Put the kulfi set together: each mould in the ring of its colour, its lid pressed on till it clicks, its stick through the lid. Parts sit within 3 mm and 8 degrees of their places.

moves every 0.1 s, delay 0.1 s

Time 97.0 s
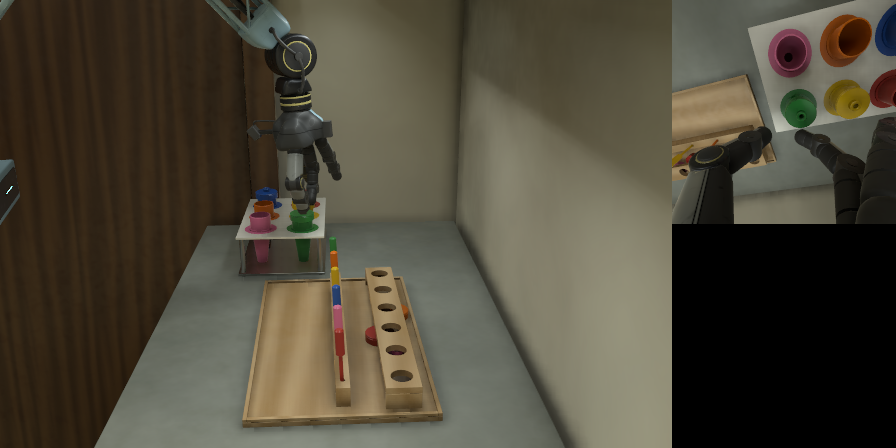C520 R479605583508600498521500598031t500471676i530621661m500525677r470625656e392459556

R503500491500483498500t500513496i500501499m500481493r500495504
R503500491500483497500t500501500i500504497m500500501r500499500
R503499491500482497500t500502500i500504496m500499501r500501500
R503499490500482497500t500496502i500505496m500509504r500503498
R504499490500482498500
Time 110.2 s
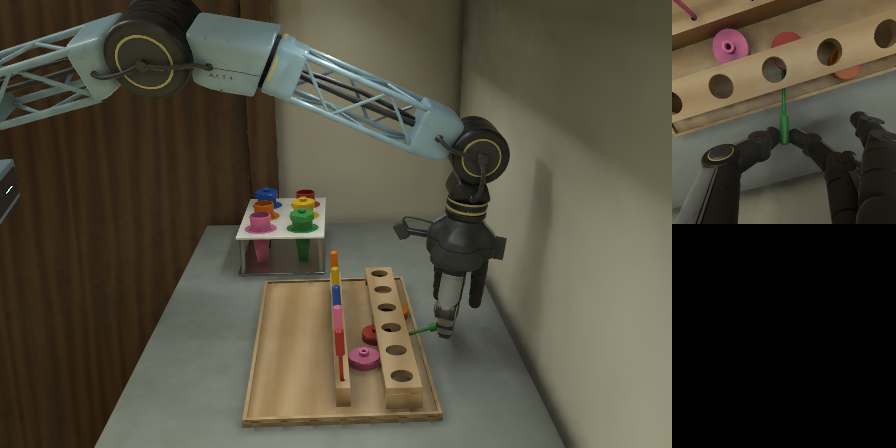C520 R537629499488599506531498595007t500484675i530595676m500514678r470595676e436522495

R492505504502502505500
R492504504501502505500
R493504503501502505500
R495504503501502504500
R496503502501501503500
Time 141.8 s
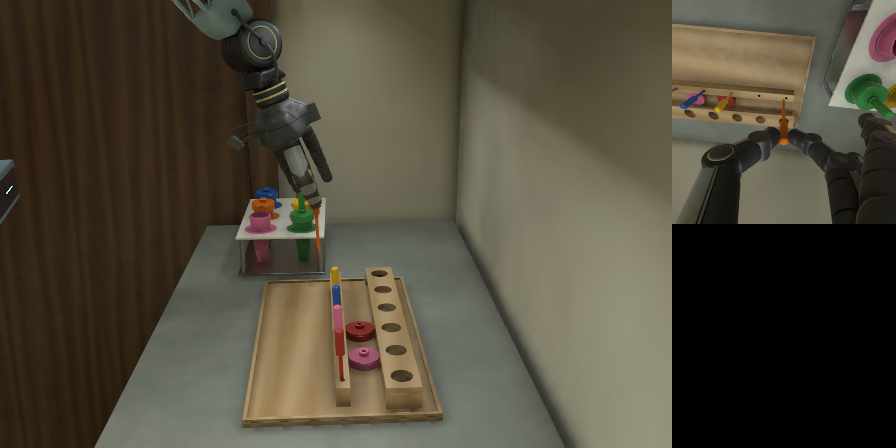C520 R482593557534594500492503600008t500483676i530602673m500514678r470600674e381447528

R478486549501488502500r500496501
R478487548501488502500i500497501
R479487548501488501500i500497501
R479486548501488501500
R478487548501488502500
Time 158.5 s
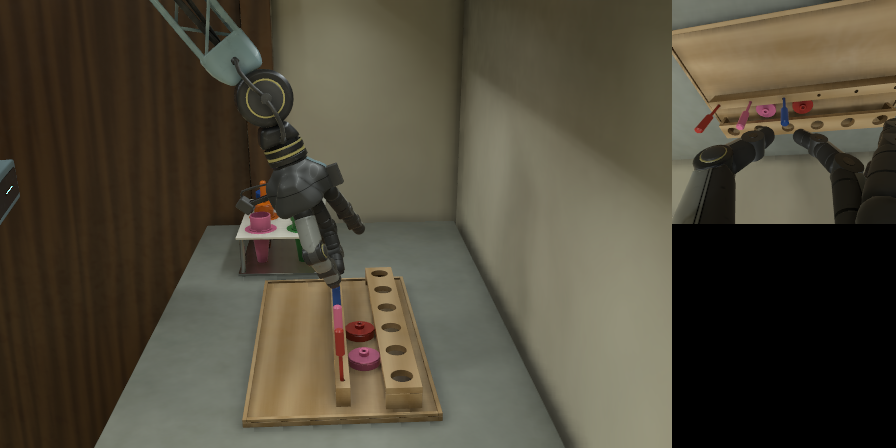C520 R493607502534594495515500599024t500475676i530625657m500523678r470623658e391457504

R500503500499500500500
R500508501498500500500t500502500m500498500
R500514501497500500500t500505500m500494500
R500518501497500500500
R500516501t500505500m500494500
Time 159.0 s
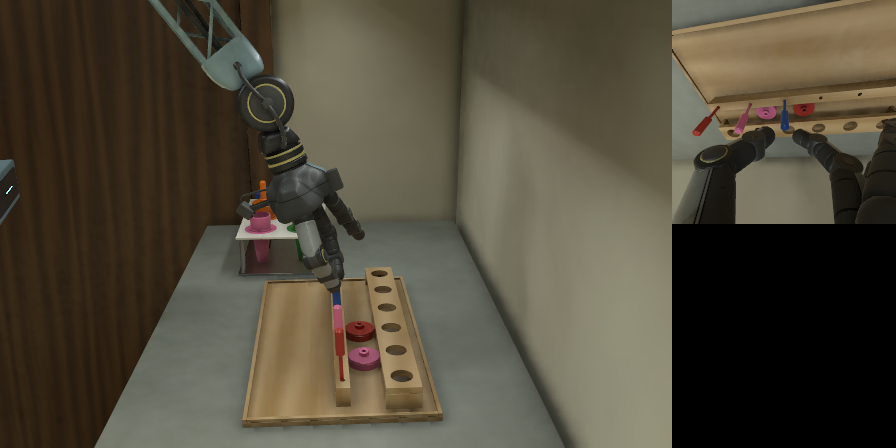C520 R493610502534594493514502599021t500477676i530625657m500521678r470623658e394458507

R500511500t500505500m500494500
R500505500t500505500m500494500
Rt500501500m500499500
R500500500t500503498m500495497r500501499
Rt500505497i500496503m500490495r500497502
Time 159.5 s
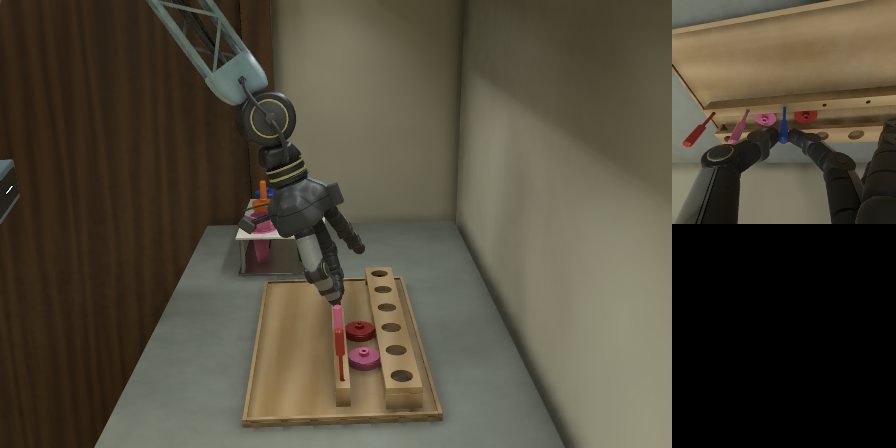C520 R493615502534594492515503599010t500482676i530625657m500515679r470623658e397460510

R500499500t500507497i500491507m500487494r500493506
R500492500m500488495r500491507
R500484500i500492506r500493505
R499474500i500492506m500489496r500494504
R499469502i500492505r500494504
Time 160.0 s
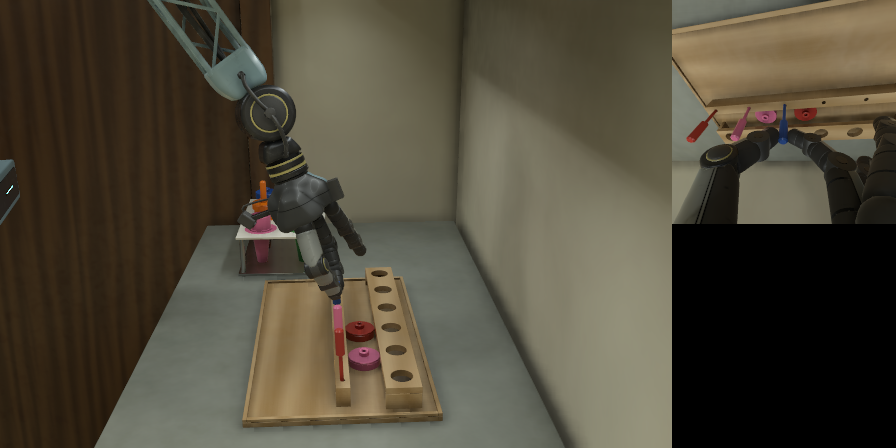C520 R493612502534594492515504599008t500482675i530616664m500514678r470613667e395458509

R497468512500497501500i500492505r500493504
R494472524500494501500i500492505r500494504
R490477539500491501500i500492505r500495503
R487480549500489501500i500492505r500495502
R486484554501487501500i500494503r500498501
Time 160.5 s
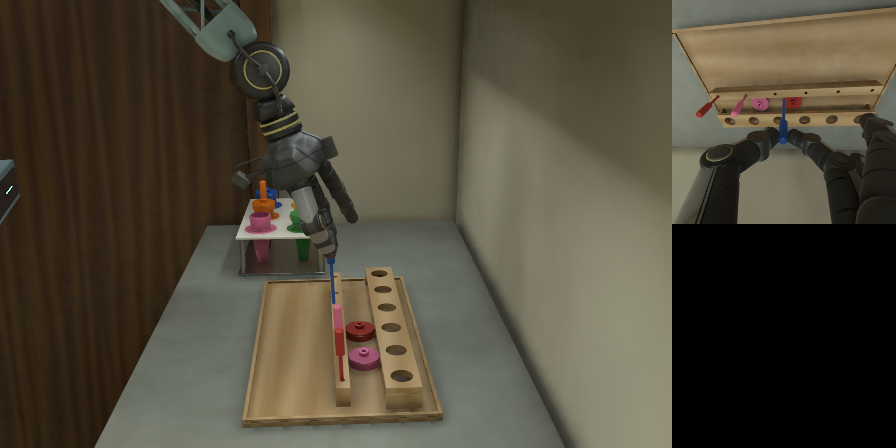C520 R490598511534594494507504600008t500482675i530603672m500513678r470604672e385451510

R486486555501487501500r500497501
R486489555501487501500r500496502
R486489556501487501500i500498501r500496502
R486489556501487501500i500498501r500496501
R486489555501486501500
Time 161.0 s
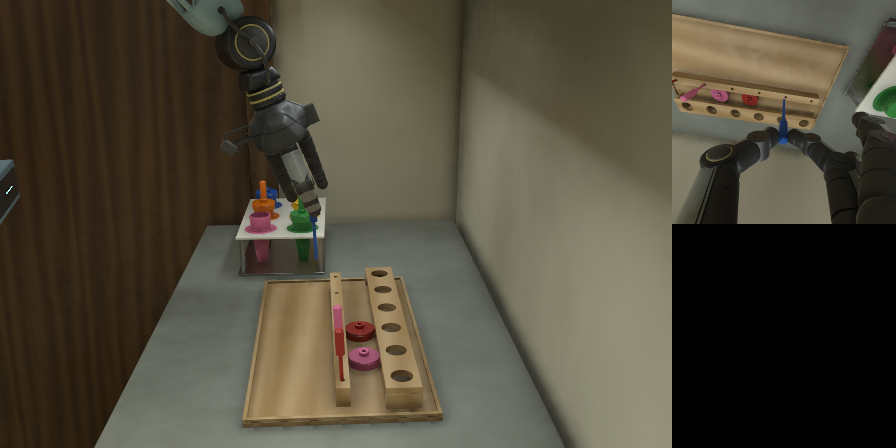C520 R483591539533594502485503599008t500482675i530597676m500513678r470598675e378446516

R485489556501486501500
R486489555501487501500
R486489555501487501500
R486489555500487501500
R486489556500487501500
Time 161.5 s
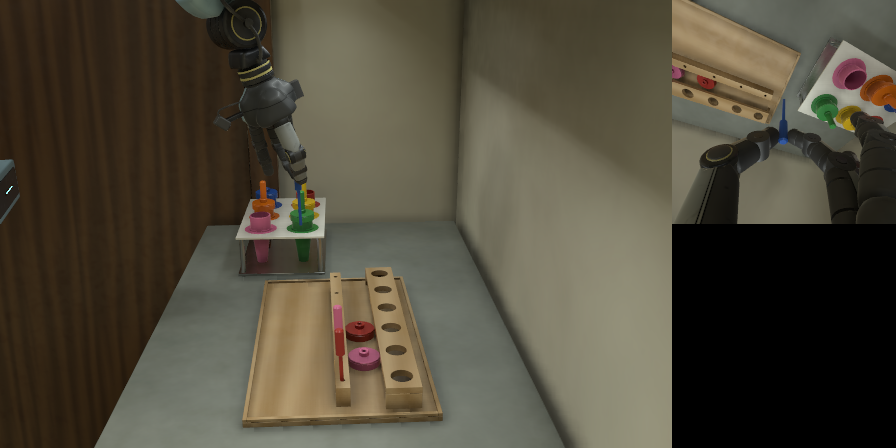C520 R475585567531595510462502592008t500482675i530595676m500513678r470595676e374444521

R486489556501487501500
R486489555501487501500
R486489555501487501500
R486489556500487501500
R486491556500486502500
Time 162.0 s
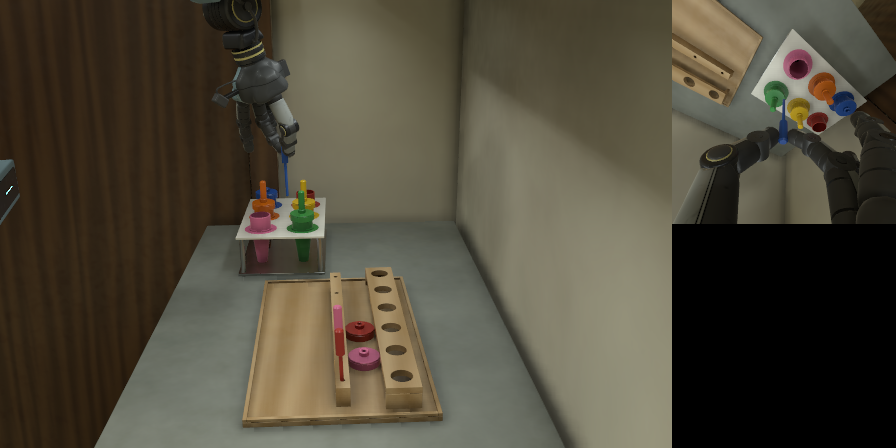C520 R467579596526595517442502581008t500482675i530595676m500513678r470595676e375445527

R486493556500486501500
R487496556501487501500
R486504553501488501500
R488512547501489501500
R493516530500493500500
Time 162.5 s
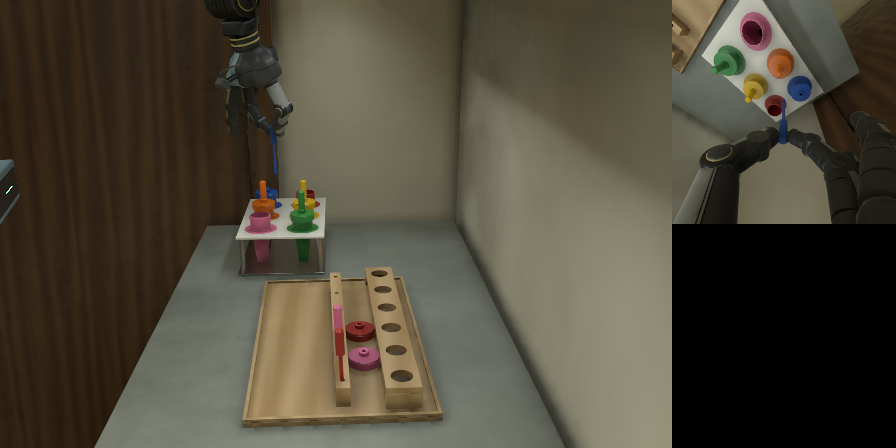C520 R459577624520596522424501565008t500482675i530595676m500513678r470595676e382449534

R497514514500496500500
R499509503
R500504500
hold
hold
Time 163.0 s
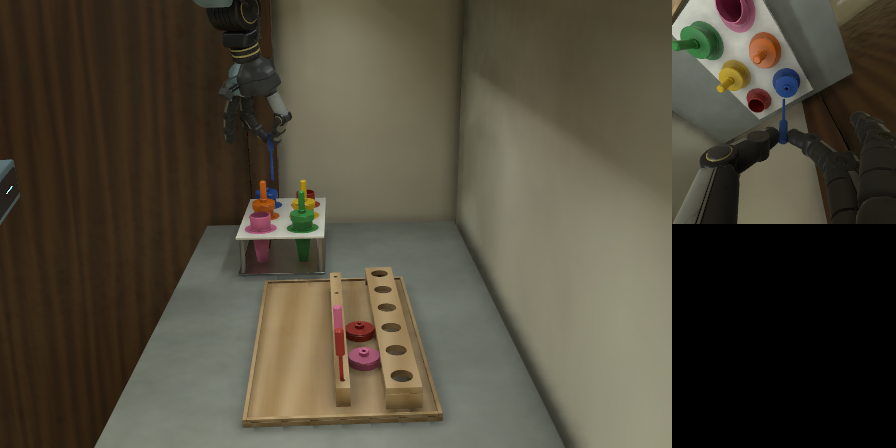C520 R457583632517596523420500560008t500482675i530595676m500513678r470595676e388452539

R500500500
hold
R499501499
R493504494
R489508490
R490508491
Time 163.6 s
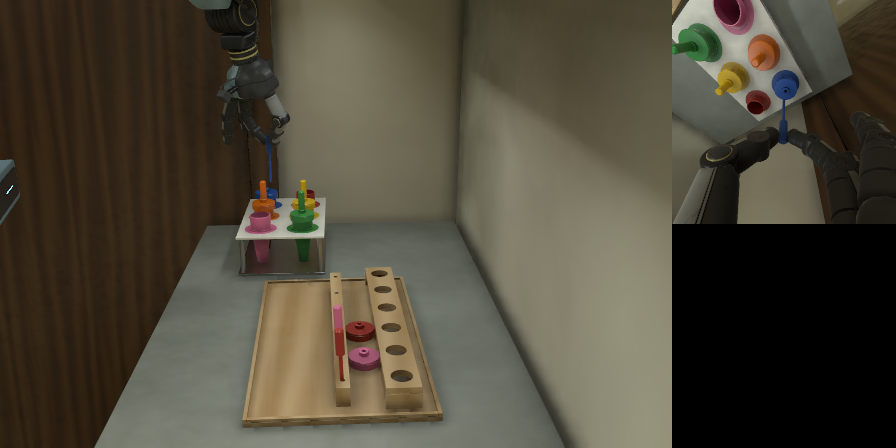C520 R455584631517596523420500560008t500482675i530595676m500513678r470595676e387452538

R496507497
R500507500
R500507500
hold
hold
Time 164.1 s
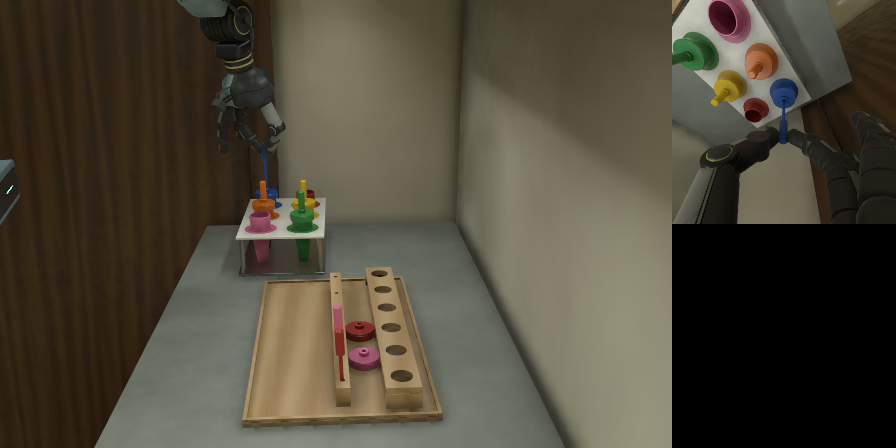C520 R453588630517596523420500560008t500482675i530595676m500513678r470595676e387452538

hold
R500504500
R500510500
R500519500
R501525499
R500528499
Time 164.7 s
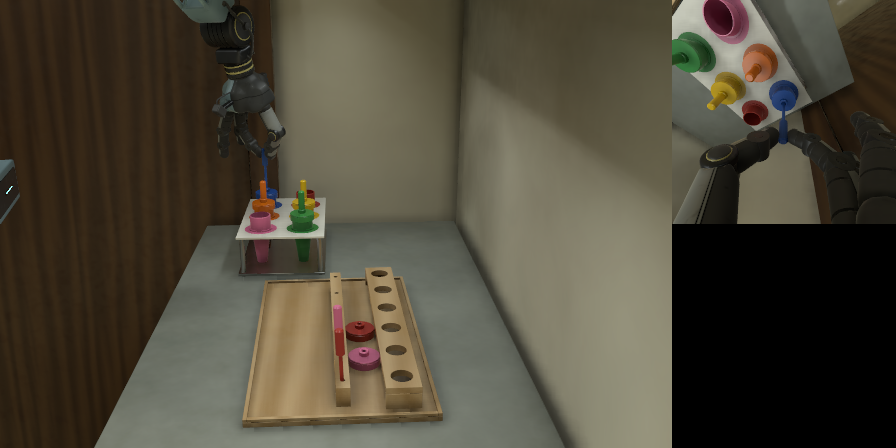C520 R453591630518596523420500560008t500482675i530595676m500513678r470595676e389453540

R500526499
R499519499
R500512499t500505498m500492497r500499501
R500506500t500502499m500497499r500500501
Rt500499500m500501500r500500499
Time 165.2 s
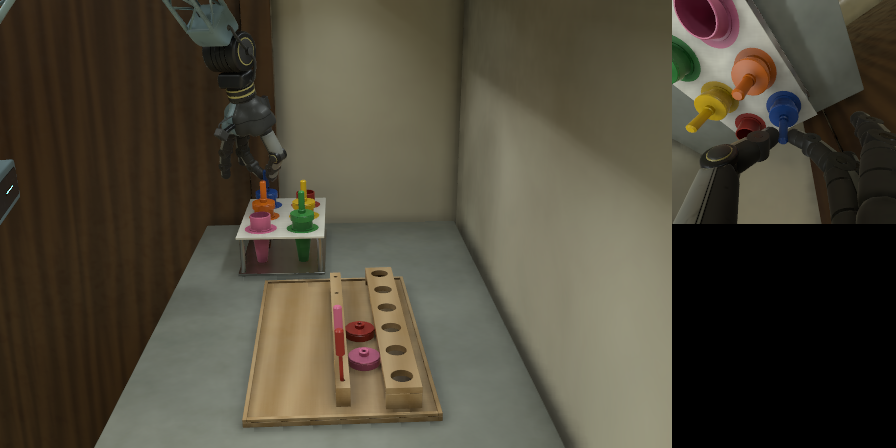C520 R454603629517596523420500560008t500482675i530595676m500514678r470595676e394457543

R500501500r500500499
Rt500499500m500501500
Rt500499500r500501500
Rt500496500i500502499m500503500r500502499
R500500499t500495500m500504500
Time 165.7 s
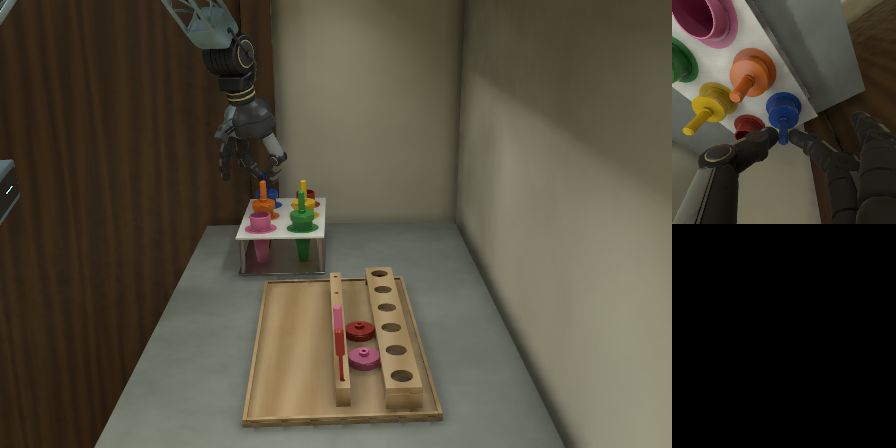C520 R454604629518596523420500560012t500481675i530595676m500516678r470595675e394458544

Rt500497500i500507497m500505500r500506497
R500495500i500517490r500517491
R500487500i500516490r500516491
R503476494500501500500i500515490r500518488
R506468484500503501500i500513490r500513490
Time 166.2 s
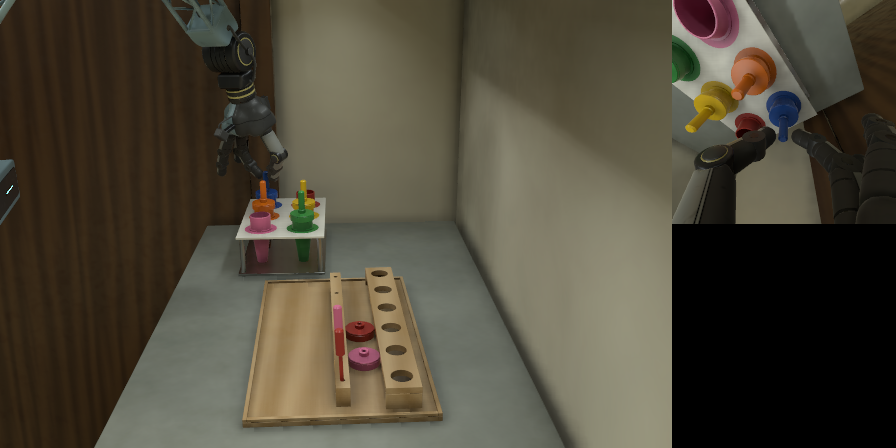C520 R454602629518596523420500560021t500477675i530610669m500521678r470610668e393457543

R512471470500507501500i500510492r500510493
R517482457500510502500
R521494449500511503500i500504497r500502498
R523501446501511503500
R522505445501511503500r500501499
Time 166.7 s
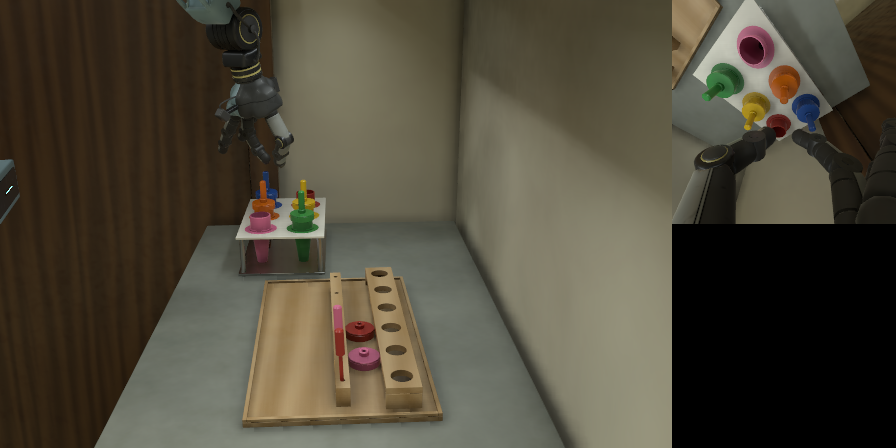C520 R460591613518596521428499569021t500477675i530624658m500521678r470624658e387452532

R521508446500511502500t500499501m500501500r500503497
R521509446500512502500t500496501i500501499m500505500r500503497
R521510446500512502500t500492500m500508500r500505496
R522510446500511502500t500490500m500510500
R522510447500511502500t500488500m500511500r500505496
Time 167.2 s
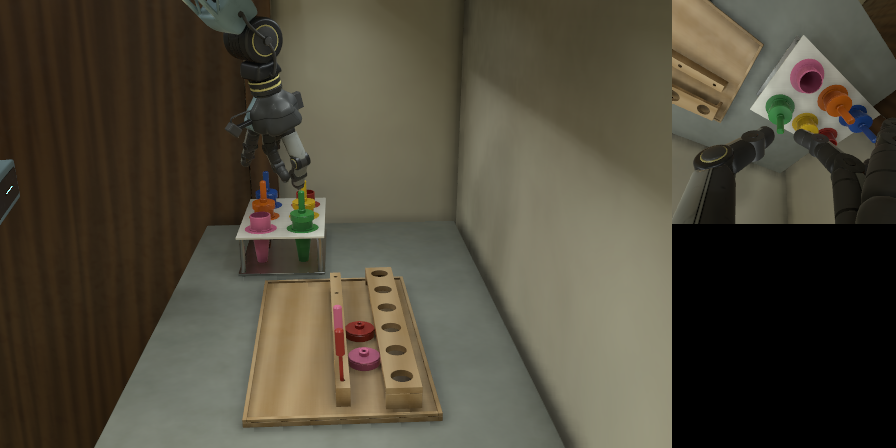C520 R472594585518597519444495582028t500474676i530623658m500525678r470620661e389453520

R522509447500511502500t500488500m500511500
R521509446501512502500t500490500m500509500
R521509445501512502500
R521510446501511502500
R522510446501511502500
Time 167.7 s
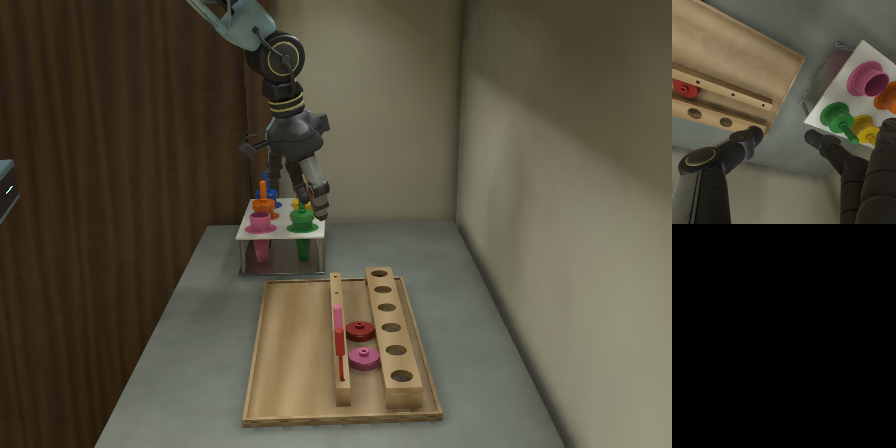C520 R483599558517597516462491592057t500459676i530623658m500539678r470625657e393457508

R521510447501511502500
R521511447501511502500
R521513447501511502500
R521517448501511501500
R520523450501511501500
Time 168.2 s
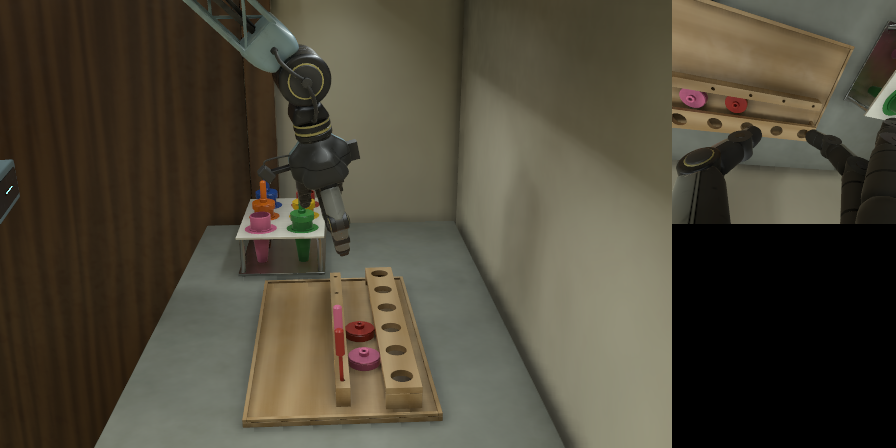C520 R495605531517597515480488597059t500458676i530623658m500540678r470625657e398464496

R517530457501509501500
R513536466500507501500
R508533478500505500500
R504524490
R501513497
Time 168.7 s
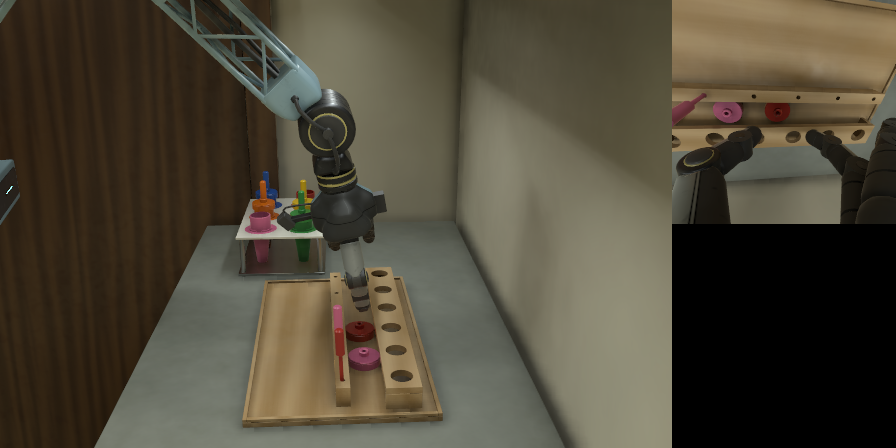C520 R503620511516598515495486599059t500458676i530623658m500540678r470625657e406476487

R500506500
R500502501
hold
hold
R500507501
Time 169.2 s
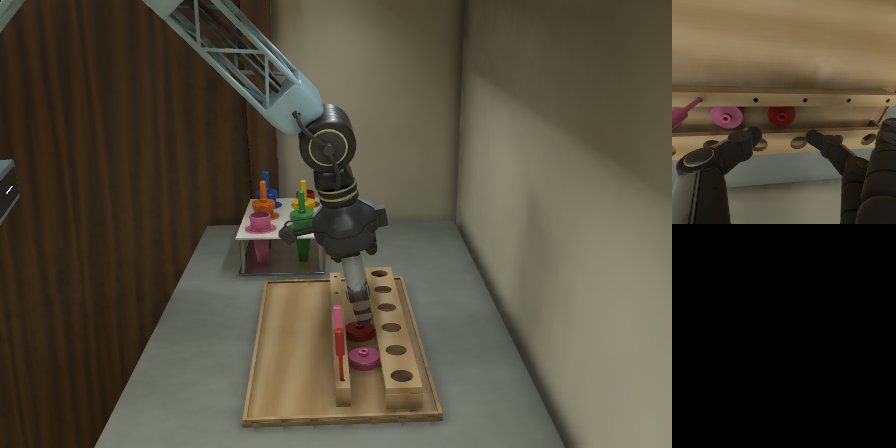C520 R504624511517597515496486599059t500458676i530623658m500540678r470625657e408478486

R500515502
R500522502
R501523502
R500518507
R500510513
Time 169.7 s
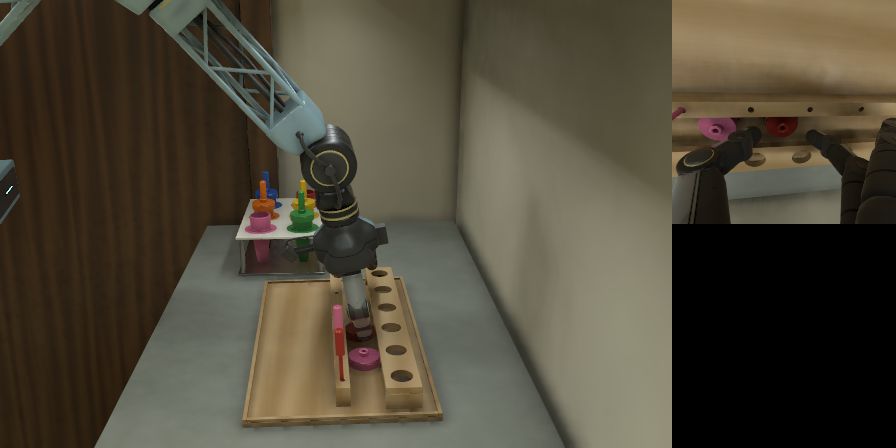C520 R504633512517597515495486599059t500458676i530623658m500540678r470625657e412482486

R499504518
R499501520
R500500521
R499499521
R499499522
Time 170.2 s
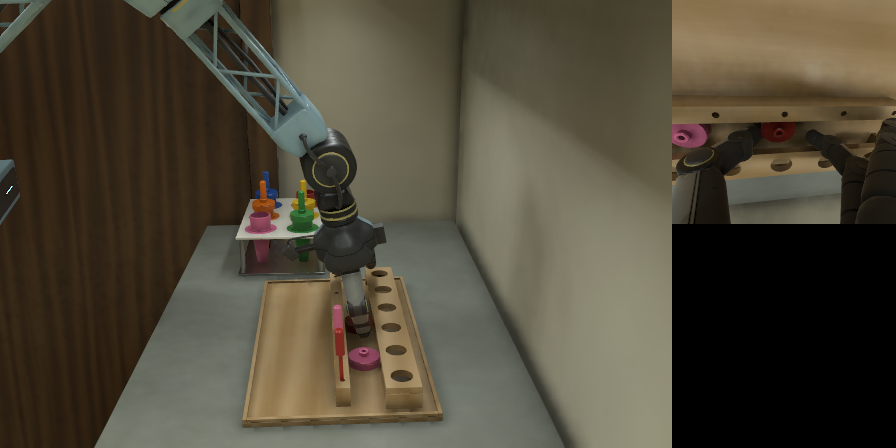C520 R504634521517597514496486599059t500458676i530623658m500540678r470625657e414483492

R499500521
R500500521
R499500521
R499499521
R499500521
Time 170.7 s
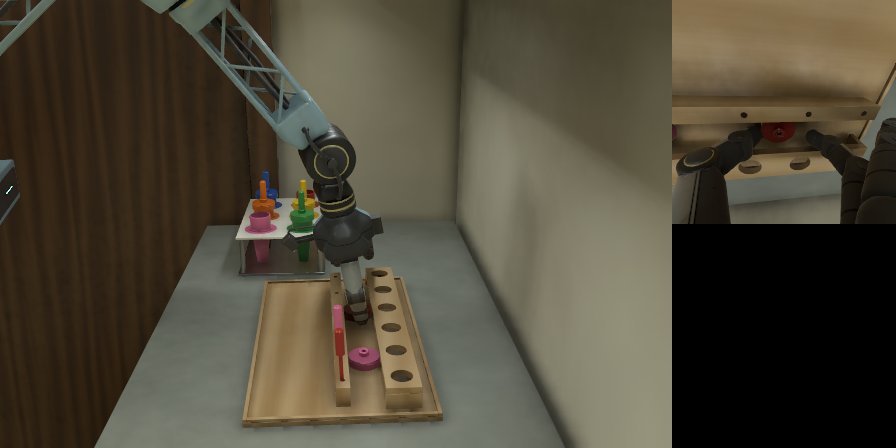C520 R503634532517598514496486599059t500458676i530623658m500540678r470625657e416482499

R500500520499500500500
R499502518497500500500t500502500m500498500
R498504516494500500500t500501500
R497505514491500500500t500504499i500499500m500493499r500497502
R497505512491500500500t500507499i500495504m500490498r500493506
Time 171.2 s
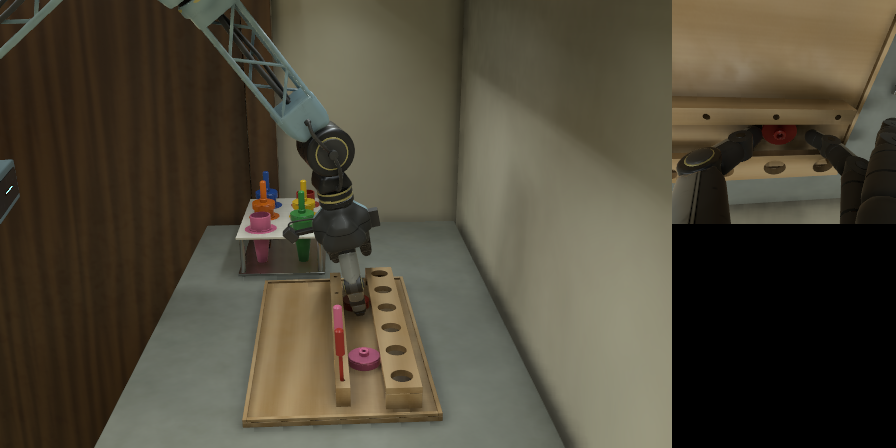C520 R502635541517598509496492600057t500458676i530623658m500539678r470625657e418480510

R498504509493500500500t500507499i500492507m500491498r500493506
R499503504t500507499i500493505m500493499r500492506
Rt500500501i500509492m500505501r500505495
Rm500507502
R500501500500500500500m500501501r500508494
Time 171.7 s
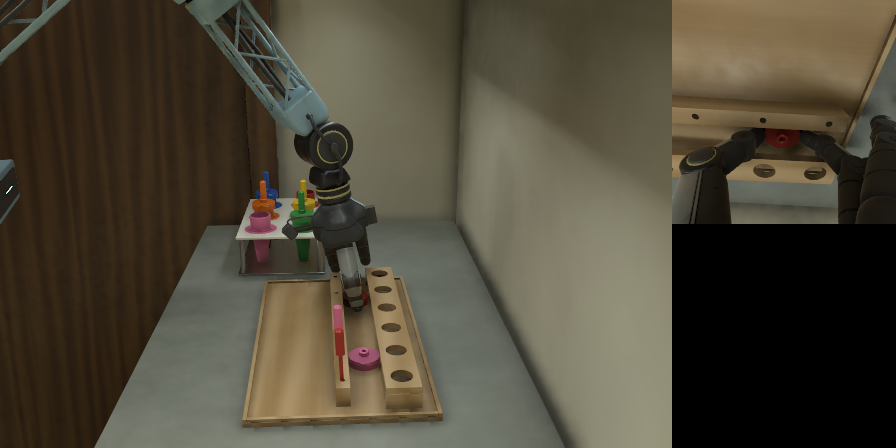C520 R502636543517598501496500600047t500463676i530618663m500532677r470619661e418479523

Rt500503499i500501499m500493499r500500501
Rt500506499i500492506m500489498r500493506
Ri500492506
Rt500506499i500492506r500492506
Ri500492505m500493499r500492506
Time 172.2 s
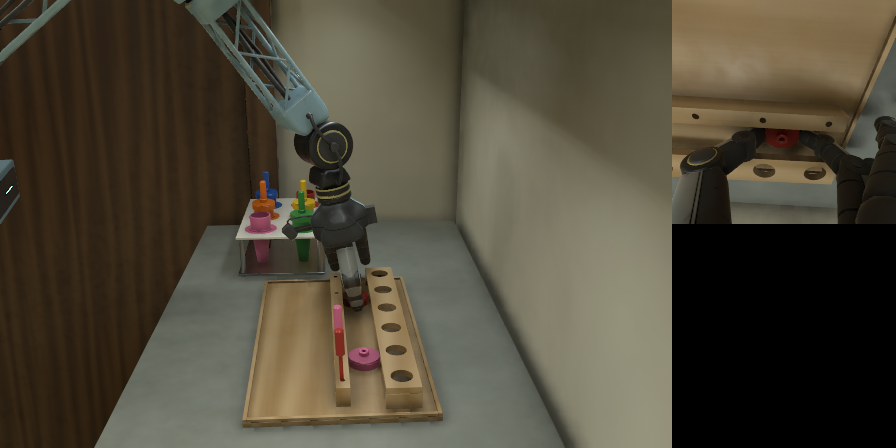C520 R502636543517598500496500600044t500463676i530617663m500530677r470617663e418479523

Ri500492505r500492506
Ri500492505r500492505
R500501500500500502500t500507499i500493504r500492505
R501500500500500505500i500493504m500493498r500492505
R503499499500500510500i500493504r500492504
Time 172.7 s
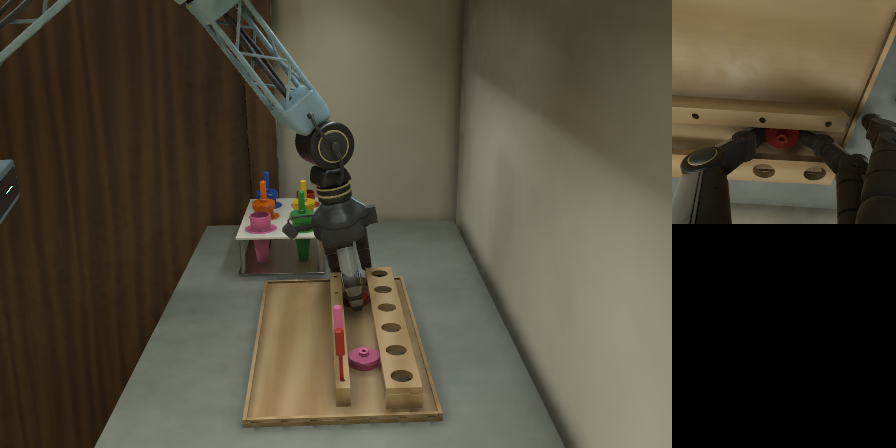C520 R502636544516599500496501600043t500463676i530605670m500530678r470606671e418480523

R504497499500500513500
R505496499500500515500i500495503m500492498r500496502
R506495500500500516500i500495503r500496502
R505496500500501517500
R504497500499501517500
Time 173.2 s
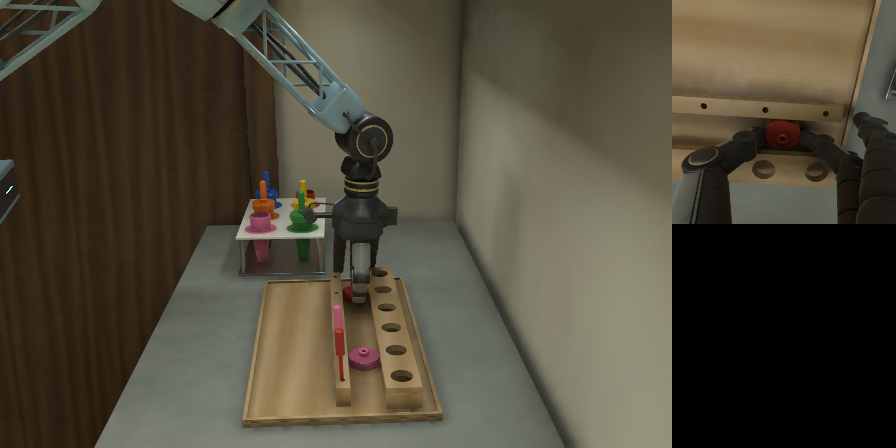C520 R503634543492600500495500600043t500464676i530597675m500530678r470597675e424488519

R503497500499500517500
R502497501500500517500
R501497500500500515500
R500496500499500513500
R497494500499500509500
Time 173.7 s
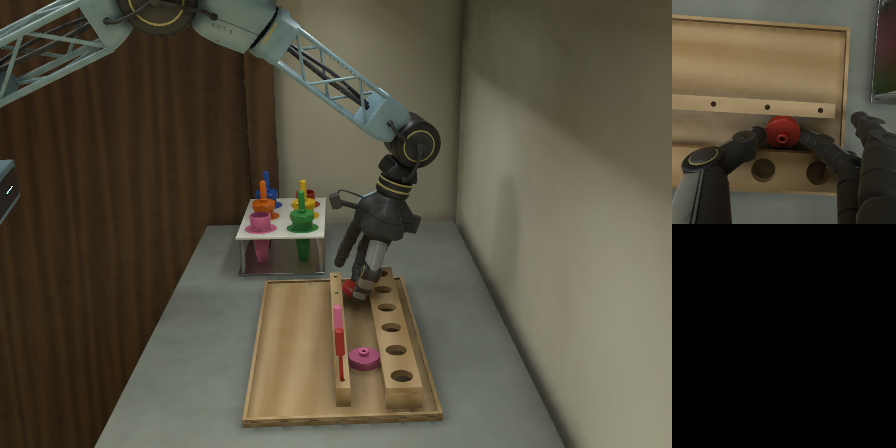C520 R504632543465594499496500600043t500464676i530596676m500530678r470596676e433504520

R495493500500500505500
R493489499500500501500
R493486499500500498500
R494483501500500496500
R495481503500501495500
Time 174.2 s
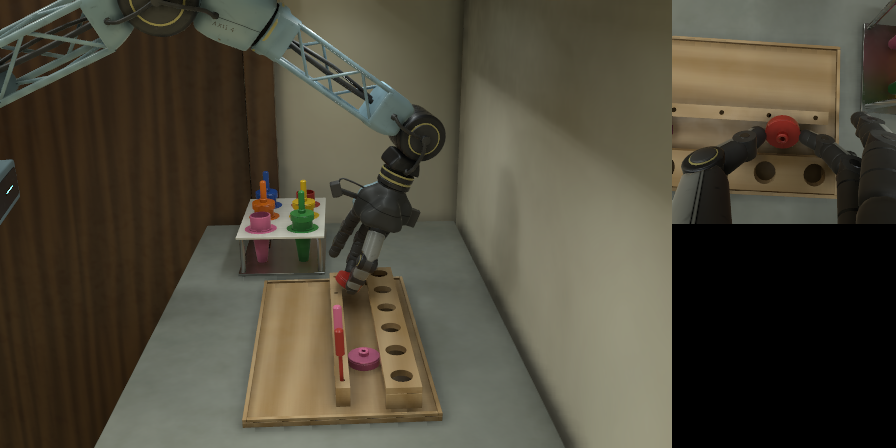C520 R501627543461592498496500600043t500464676i530596676m500530678r470596676e433504520

R494475514500504494500
R493470527500507494500
R490467539500509493500
R488469545500511492500
R486471548499512492500
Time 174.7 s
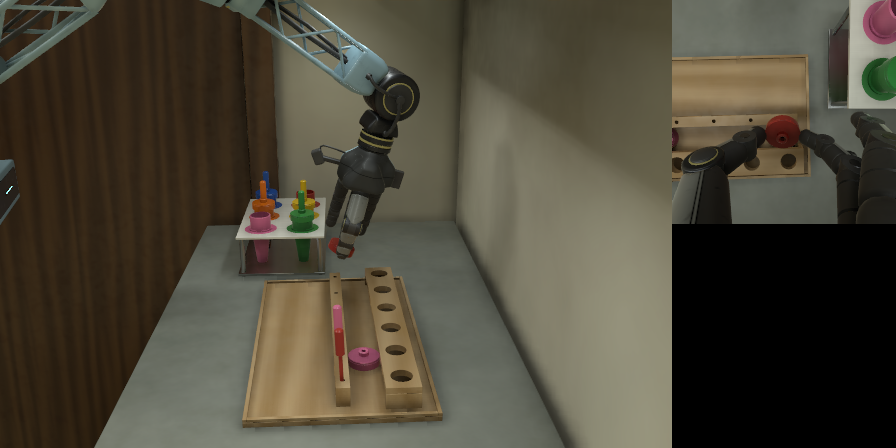C520 R497614555471596502506500600043t500464676i530596676m500530678r470596676e425488523

R486471550499512491500
R486473551499512491500
R486473551498512491500
R486473551498512492500
R486473552498512492500
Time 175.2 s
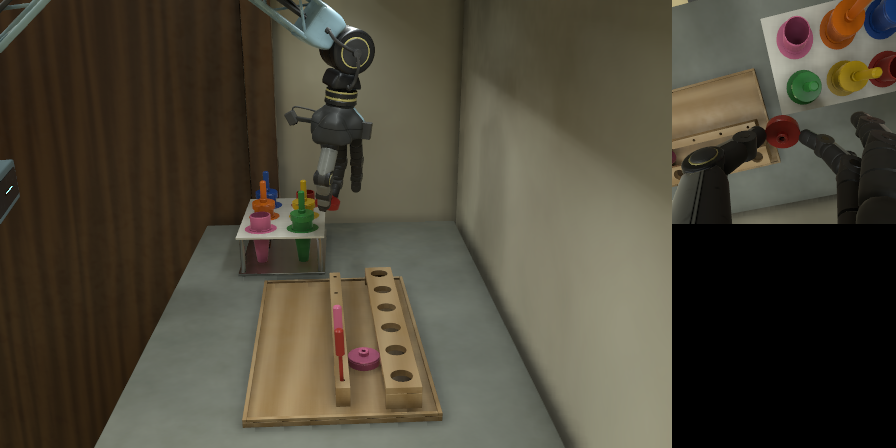C520 R490600581488599503528501596043t500464676i530596676m500530678r470596676e411471536

R486474552497512492500
R486474551497512492500
R486474552496512492500
R486475552496512492500
R486481553495512492500
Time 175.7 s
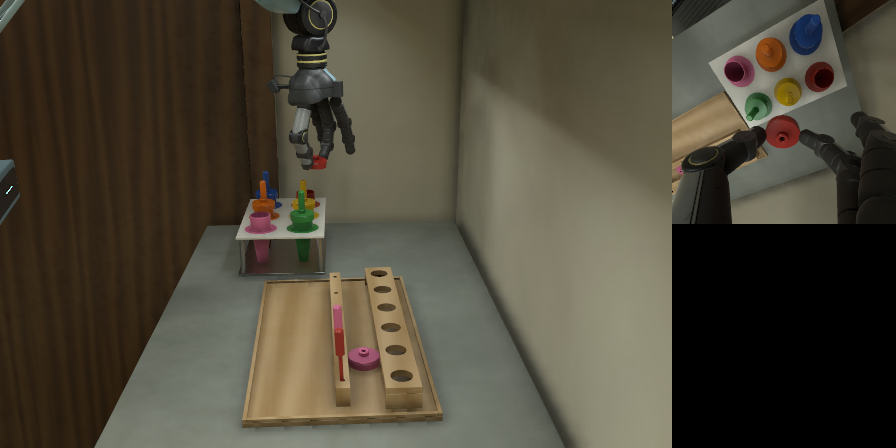C520 R483586607502600498548500588043t500464676i530596676m500530678r470596676e397462552

R487492551495512492500
R489513544495510493500
R491533534496507495500
R495547521498505497500
R498548511
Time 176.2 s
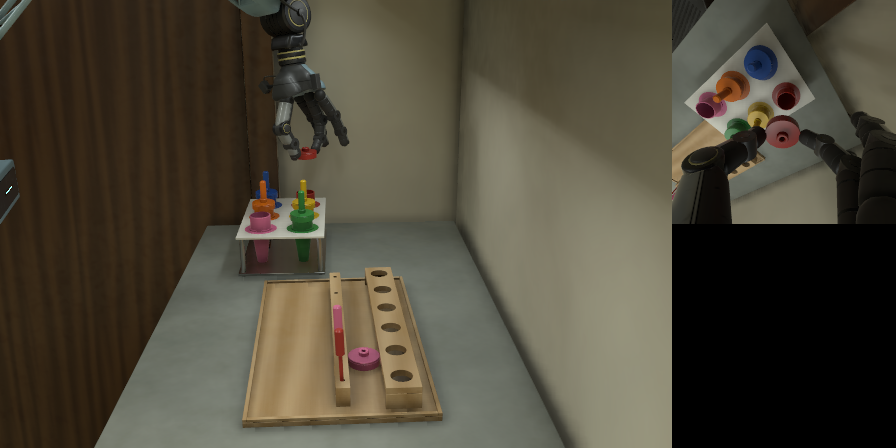C520 R477591629512599489563501577043t500464676i530596676m500530678r470596676e391464571

R498537504
R499523500500500499500
R500511499
R500505499
hold
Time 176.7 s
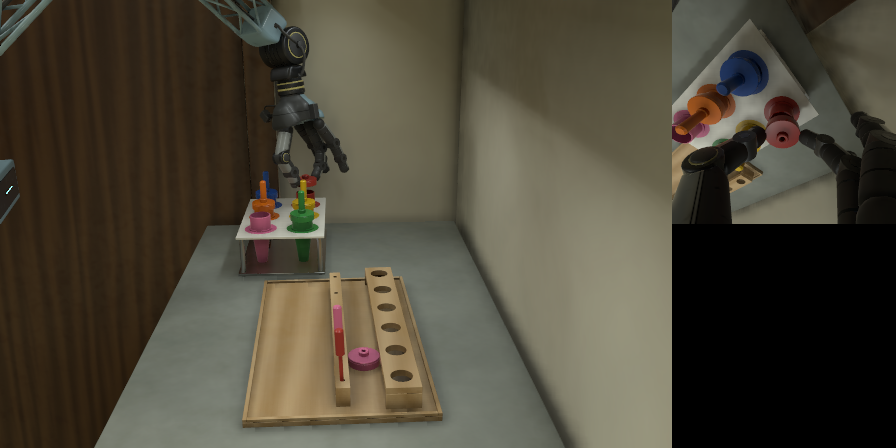C520 R476605631513598488565500576043t500464676i530596676m500530678r470596676e395470578

R500500500
hold
hold
R499504499
R497509499
R498512499
